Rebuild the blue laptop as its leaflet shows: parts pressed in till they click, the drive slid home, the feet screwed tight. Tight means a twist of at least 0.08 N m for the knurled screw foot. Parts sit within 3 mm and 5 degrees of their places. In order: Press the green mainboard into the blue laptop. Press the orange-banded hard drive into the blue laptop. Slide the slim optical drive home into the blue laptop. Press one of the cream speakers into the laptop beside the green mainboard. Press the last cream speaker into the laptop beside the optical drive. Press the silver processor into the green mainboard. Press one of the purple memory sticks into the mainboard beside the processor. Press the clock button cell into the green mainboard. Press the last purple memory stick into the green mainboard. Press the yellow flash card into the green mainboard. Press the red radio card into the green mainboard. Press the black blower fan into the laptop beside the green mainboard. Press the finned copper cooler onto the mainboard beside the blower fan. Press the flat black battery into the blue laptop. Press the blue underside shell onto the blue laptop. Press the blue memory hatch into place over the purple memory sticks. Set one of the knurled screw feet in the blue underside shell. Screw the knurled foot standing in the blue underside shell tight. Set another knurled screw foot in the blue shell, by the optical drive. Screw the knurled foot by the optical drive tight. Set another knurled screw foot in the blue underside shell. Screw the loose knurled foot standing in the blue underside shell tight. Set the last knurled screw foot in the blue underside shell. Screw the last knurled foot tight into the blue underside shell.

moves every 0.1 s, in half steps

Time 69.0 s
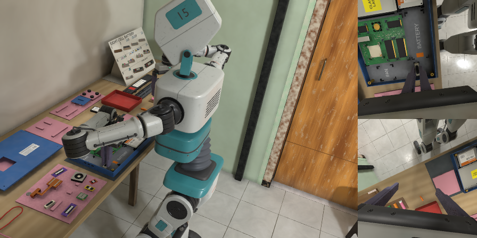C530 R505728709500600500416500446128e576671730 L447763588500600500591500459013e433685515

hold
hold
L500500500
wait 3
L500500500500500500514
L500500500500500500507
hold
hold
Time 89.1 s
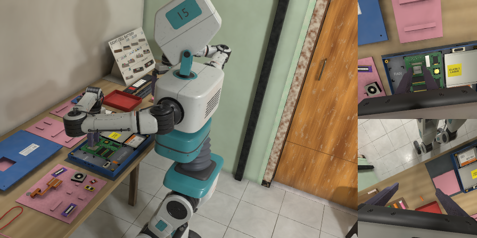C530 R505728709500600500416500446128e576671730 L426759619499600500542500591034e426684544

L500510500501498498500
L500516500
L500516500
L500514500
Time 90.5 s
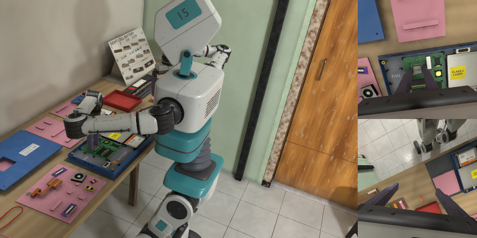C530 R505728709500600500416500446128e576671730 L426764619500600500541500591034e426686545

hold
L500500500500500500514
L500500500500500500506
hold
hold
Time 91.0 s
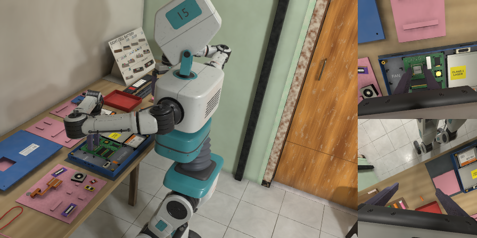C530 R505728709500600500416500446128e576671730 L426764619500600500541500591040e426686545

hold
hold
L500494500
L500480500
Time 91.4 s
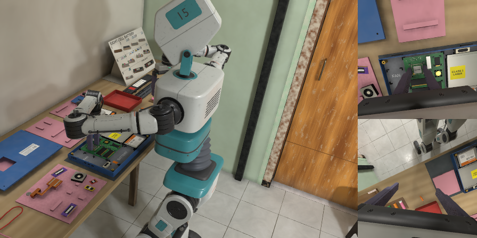C530 R505728709500600500416500446128e576671730 L426763619500600500541500591040e426686545

L495464495500496500500
L487448480500482500500
L475448456500462500505
L457466428500440500500
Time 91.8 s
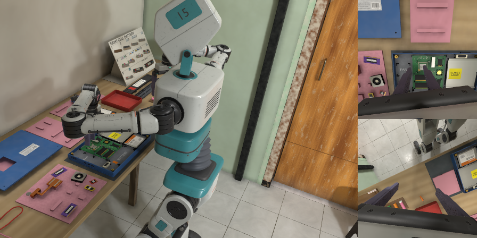C530 R505728709500600500416500446128e576671730 L422753613499600501522499598040e426682539

L446486409500422500500
L442496401500416500500
L443500399498416499497
L443502404498416499500
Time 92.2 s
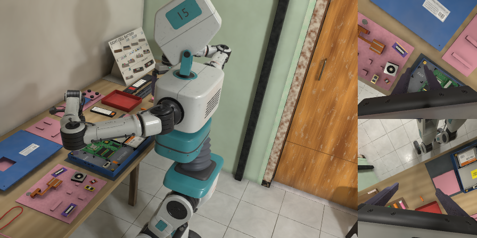C530 R505728709500600500416500446128e577671730 L409752591499600500459499591045e430681521

L446502409500422500500
L452506418500432500500e525494447
L462516434500444500500e518496465
L473530455498460499500e512502478
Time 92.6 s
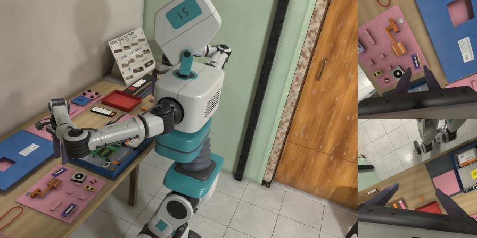C530 R505728709500600500416500446128e577671730 L400754575500600501421499562042e435680509

L485536473498478501500
L493532488498490501500
L499522498
hold
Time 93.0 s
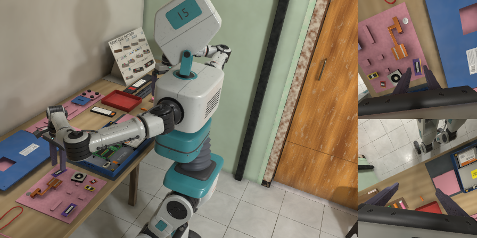C530 R505728709500600500416500446128e576671730 L398760572499600499417500556042e436682508

hold
hold
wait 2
L499506502502500499500
L499514502
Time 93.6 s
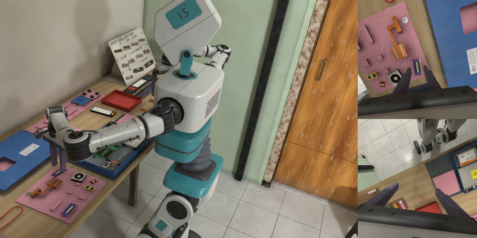C530 R505728709500600500416500446128e576671730 L398761573500600500417500556042e436682508

L499522502
L501526502
L502524501
L500518500
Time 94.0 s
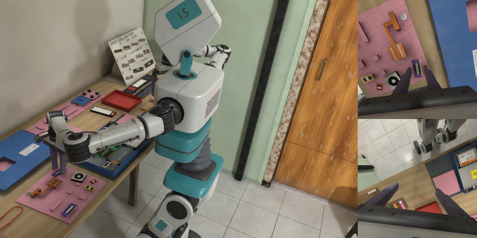C530 R505728709500600500416500446128e576671730 L399766573500600500417500556042e436684509

L500510500
L500506500500500500476
hold
hold
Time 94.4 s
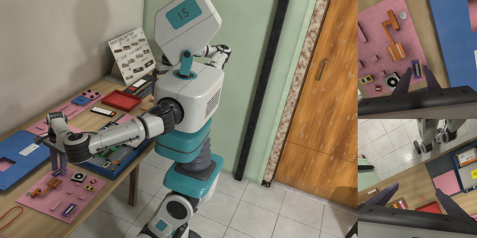C530 R505728709500600500416500446128e576671730 L399767573500600500417500556034e436685509

hold
hold
hold
L500496500
L500482500
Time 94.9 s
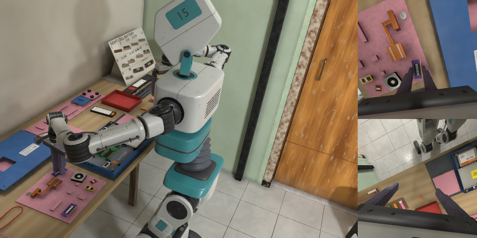C530 R505728709500600500416500446128e576671730 L399767573500600500417500556029e436685509

L500464500500502500500
L503446503500510500500
L509436511500522500500
L521452522500546500500
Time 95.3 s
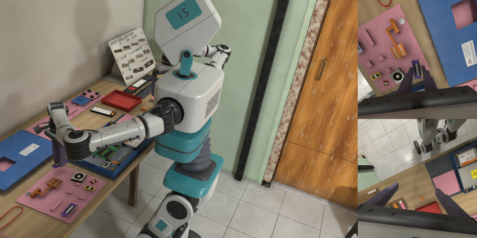C530 R505728709500600500416500446128e576671730 L400755575499600501425499566029e436681508

L532478534498570499500
L539494540498582499500
L538500542500584500500
L538502542501584498500e487494523
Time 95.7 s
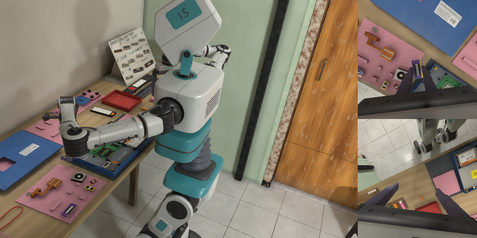C530 R505728709500600500416500446128e576671730 L408753583500600500477500597029e434681512

L539502540501584498500
L536498541502584501500
L538500542502584501500
L539500540500584500500
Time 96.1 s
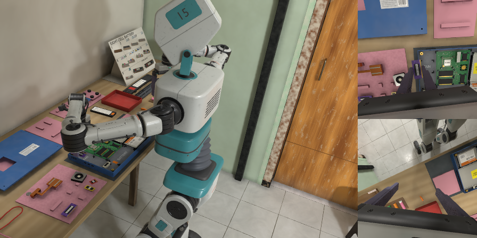C530 R505728709500600500416500446128e576671730 L417754592500600501540500592029e431680517

L539500540500584500500
L536500541500584500500
L536500541501584498500
L538500542502584499500
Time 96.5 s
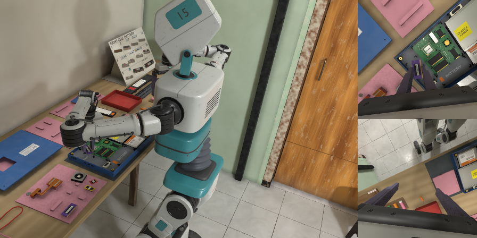C530 R505728709500600500416500446128e576671730 L425753601501600500587499549029e428681525

L539500540502584501500e490494537
L538500537500582500500
L535500539500578500500
L530502533501568498500
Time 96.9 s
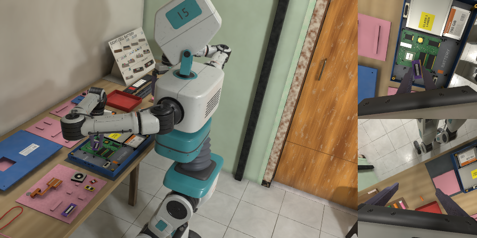C530 R505728709500600500416500446128e576671730 L433754609501600500600499490029e426680533

L526502528502560499500
L521510522502548501500
L516520517500534500500
L509524511500518500500
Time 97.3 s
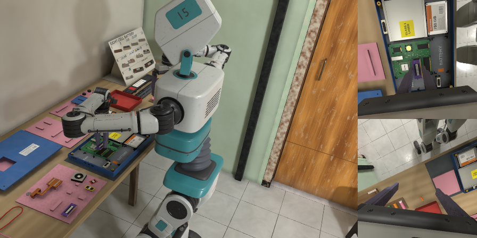C530 R505728709500600500416500446128e576671730 L437757614501600500591499459029e426682539

L503522503500506500500
hold
hold
L500500500
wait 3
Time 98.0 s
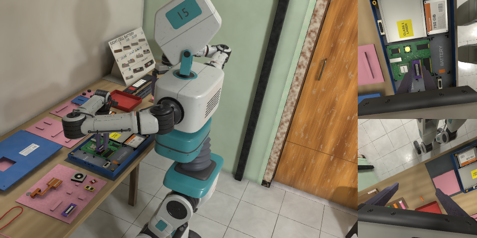C530 R505728709500600500416500446128e577671730 L437759614501600500591499458029e426683540

hold
L500504500
L498510499499500502500
L498514499
L499516502
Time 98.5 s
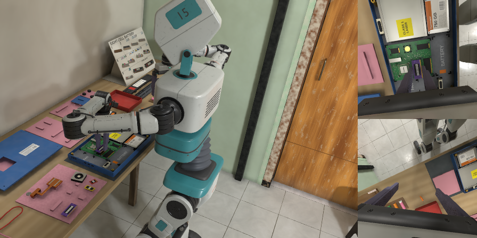C530 R505728709500600500416500446128e577671730 L437761614500600500591500458029e426684540

L499514502
L500512500
L501510498
L501508498
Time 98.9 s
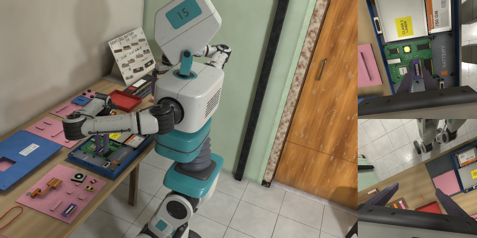C530 R505728709500600500416500446128e577671730 L437763614500600500591500458029e426685540

L500506500
hold
L500506500
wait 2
L500500500
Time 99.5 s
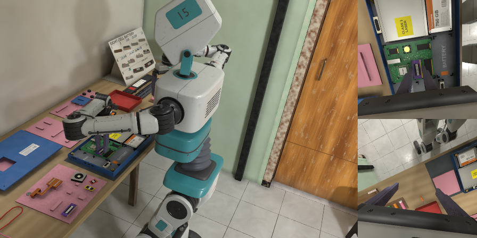C530 R505728709500600500416500446128e577671730 L437764614500600500591500458029e426685540

hold
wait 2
L500500500500500500515
L500500500500500500507
hold
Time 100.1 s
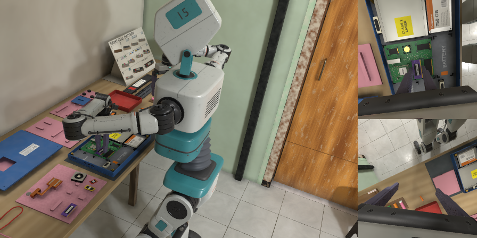C530 R505728709500600500416500446128e577671730 L437764614500600500591500458032e426685541

hold
L498496501
L498482501
L495466495500496500500
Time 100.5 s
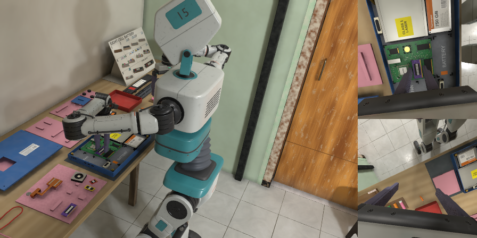C530 R505728709500600500416500446128e576671730 L437762614500600500591500458036e426685541

L487450480500488500500
L471448461500478500496
L450464432500462500500
L433484411500448500500
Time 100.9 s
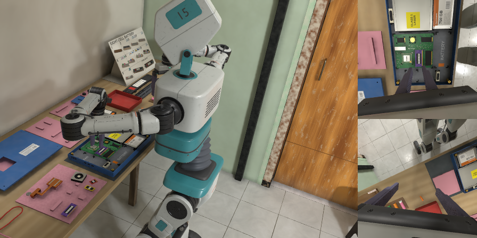C530 R505728709500600500416500446128e577671730 L431752605500600500597500475032e427680530

L427496401500444500500
L426500399501444498500
L426500399500442500500
L424500400498442499500
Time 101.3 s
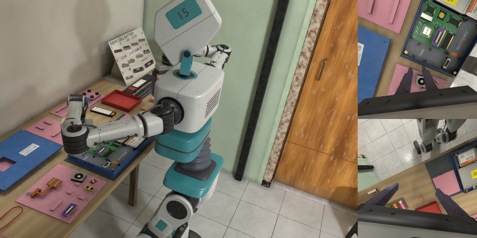C530 R505728709500600500416500446128e577671730 L414752583500600501598500518032e434678510

L424500400498444499500e531488446
L426502401500444500500e529486454
L426500401499442502500
L426500401499442502500
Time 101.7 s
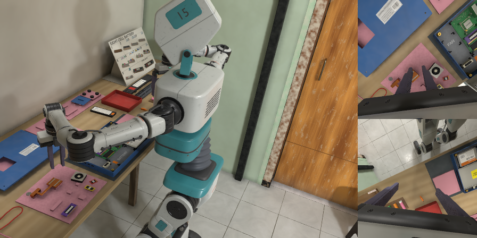C530 R505728709500600500416500446128e577671730 L398752561500600501581499558032e441676500

L429500404500446500500
L434502409499450502500
L441506422498456501500
L453516437498464501500
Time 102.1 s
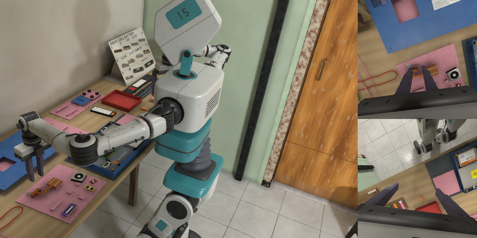C530 R505728709500600500416500446128e577671730 L383752542500600501553499585032e443677497

L469530461499476502500
L484536477499486502500
L492532492
L498522499
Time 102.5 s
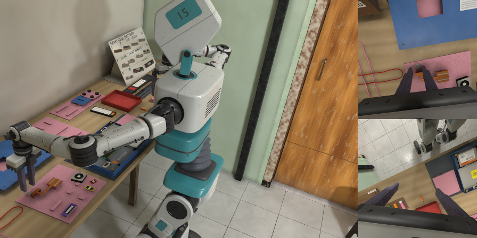C530 R505728709500600500416500446128e577671730 L379759536500600501542499591032e443679498

hold
L500502500
hold
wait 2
L500506500
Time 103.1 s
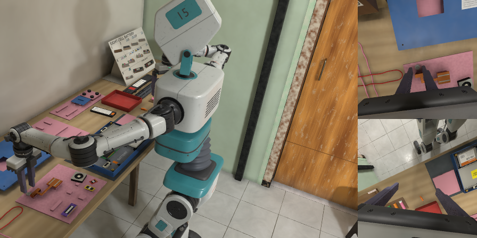C530 R505728709500600500416500446128e576671730 L378760536499600501542499591032e443679498

L500512500498498499500
L500522500
L500528500
L500526500
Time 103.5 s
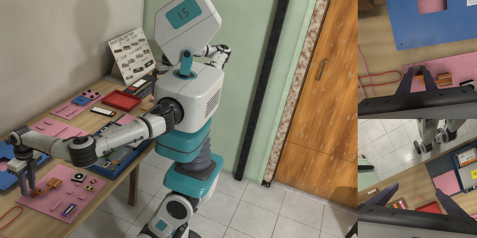C530 R505728709500600500416500446128e576671730 L378765536500600500541500591032e442680499

L500518500
L500510500
L500504500500500500477
L500502500
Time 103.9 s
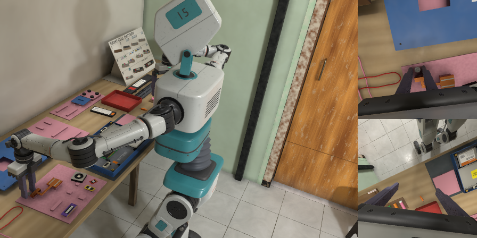C530 R505728709500600500416500446128e576671730 L379767536500600500541500591032e442681499

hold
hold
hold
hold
